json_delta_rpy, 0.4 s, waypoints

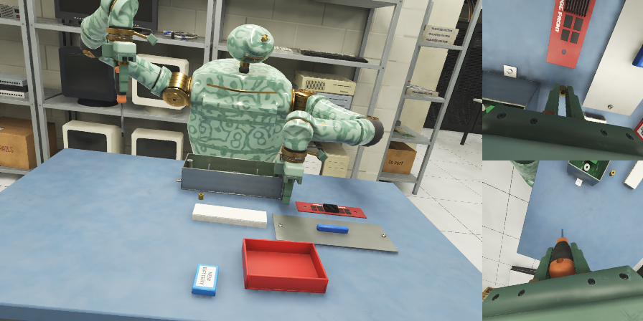R 430 -343 275, 1 0 -100, 80 60 1, 31. L 531 153 31, -1 0 -100, 100 0 -1, 13. Base. Camera 1380 -23 463, -93 4 -36, 0 99 12

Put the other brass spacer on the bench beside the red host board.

{"right": {"position": {"x": 0.0, "y": 0.0, "z": 0.2}, "grip": 0.00}, "left": {"position": {"x": -1.1, "y": -0.8, "z": -16.7}, "rotation": {"roll": -0.1, "pitch": -0.2, "yaw": 0.0}, "grip": 0.06}}
